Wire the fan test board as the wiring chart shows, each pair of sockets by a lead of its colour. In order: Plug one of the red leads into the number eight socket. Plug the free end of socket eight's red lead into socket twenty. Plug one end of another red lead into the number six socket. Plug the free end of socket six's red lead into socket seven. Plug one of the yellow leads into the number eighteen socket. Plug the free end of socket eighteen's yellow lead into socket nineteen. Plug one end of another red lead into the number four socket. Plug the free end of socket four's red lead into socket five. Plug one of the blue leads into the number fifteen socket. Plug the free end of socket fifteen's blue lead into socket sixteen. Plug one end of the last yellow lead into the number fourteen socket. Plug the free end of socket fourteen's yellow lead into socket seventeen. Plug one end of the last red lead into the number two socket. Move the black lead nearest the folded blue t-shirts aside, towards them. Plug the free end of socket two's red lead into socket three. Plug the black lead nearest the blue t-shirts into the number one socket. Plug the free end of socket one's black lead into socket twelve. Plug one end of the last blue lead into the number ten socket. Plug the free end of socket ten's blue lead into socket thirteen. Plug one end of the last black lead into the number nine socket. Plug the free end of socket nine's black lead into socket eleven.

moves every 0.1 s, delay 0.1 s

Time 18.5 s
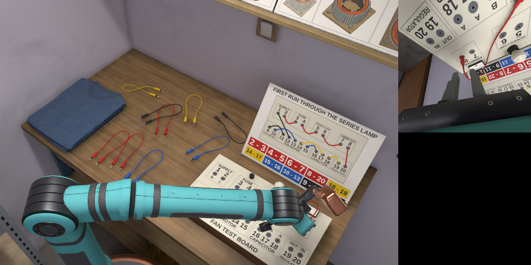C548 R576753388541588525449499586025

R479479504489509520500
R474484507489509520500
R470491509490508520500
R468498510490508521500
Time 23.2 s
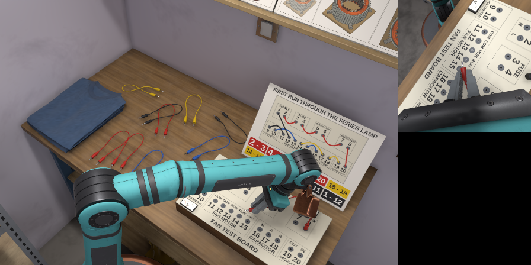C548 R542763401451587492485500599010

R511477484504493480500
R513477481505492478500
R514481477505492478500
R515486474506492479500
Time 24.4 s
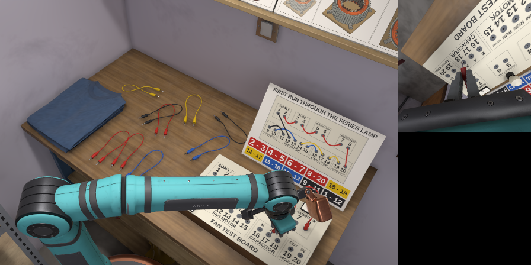C548 R556753378517598508459500591010

R516502472510492480500
R517502473511492480500
R519504475511492480500
R520506478511492481500
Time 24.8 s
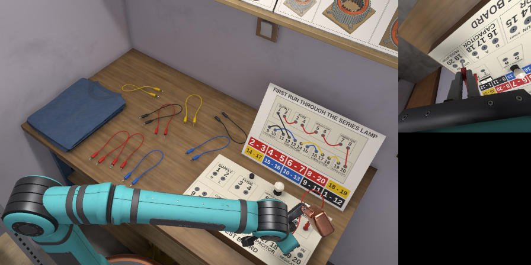C548 R561754369537590522450499587010

R521510485512493481500
R522514493512493482500
R522516502512493483500
R521517508511494484500
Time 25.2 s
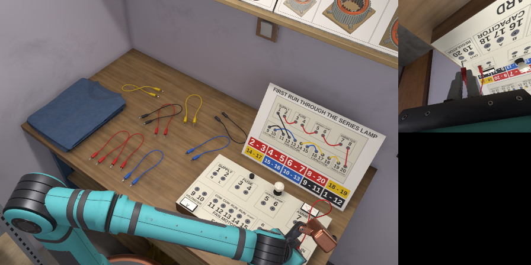C548 R569758365552577537443499582010

R518516511508496489500
R514515510
R508510507502499498500
hold
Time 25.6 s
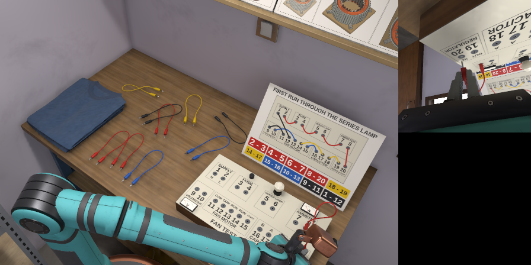C548 R575764369559567545439500579010

hold
hold
hold
R500500499500500500505
R500502500
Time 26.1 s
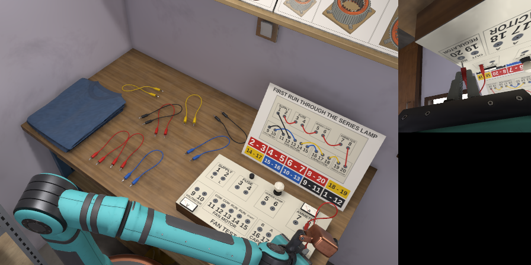C548 R575765369559567546439500579010

R501504500
R500506500
R499506499
R497504498
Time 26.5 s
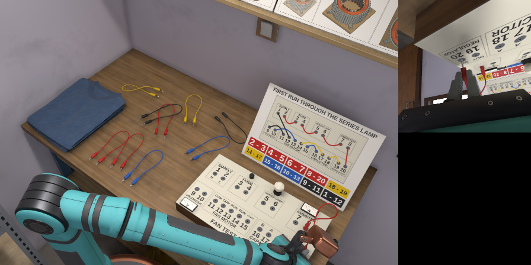C548 R576766369558567546439500579011

R495502497
R494501496
R494501495
R495503495
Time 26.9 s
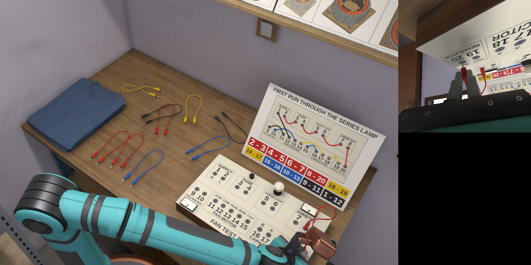C548 R575767369559566546439500579011

R497505497
R498507498
R499508499
R499508500
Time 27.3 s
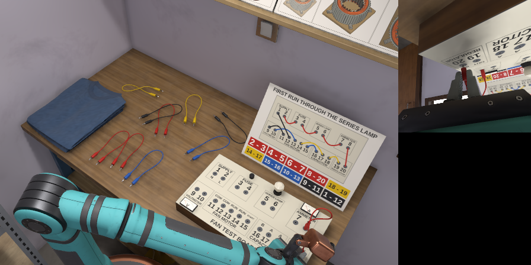C548 R574769368559566546439500579011

R500508500
R500509500
hold
hold
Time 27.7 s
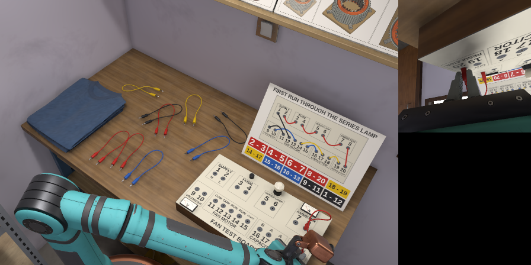C548 R574770368559566546439500579011

R499499499500500500500
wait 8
R499499499500500500510
hold
hold
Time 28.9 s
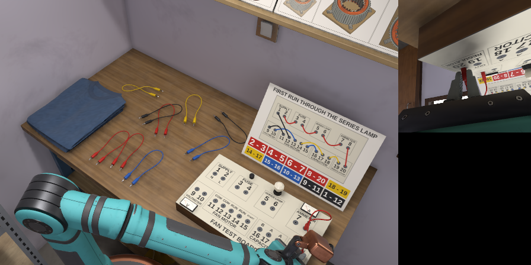C548 R574770368559566546439500579021

hold
R497495498
R493486496500500501500
R488473494499500502500
R483458494497498504500
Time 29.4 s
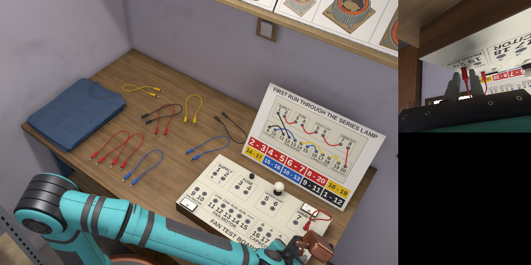C548 R573768367559567546439500579021

R479446496494497506500
R475438500492495508500
R471438506491495510500
R464442514491495511500
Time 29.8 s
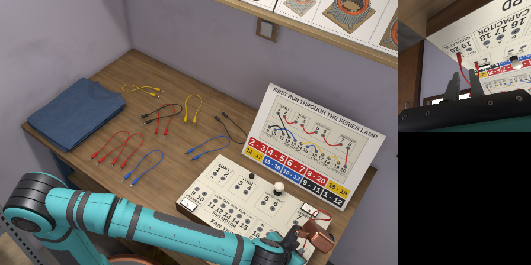C548 R567751367552573544436500577021

R457454523491495511503
R449471533491495510500
R444488539490494510500
R441501542490494510500
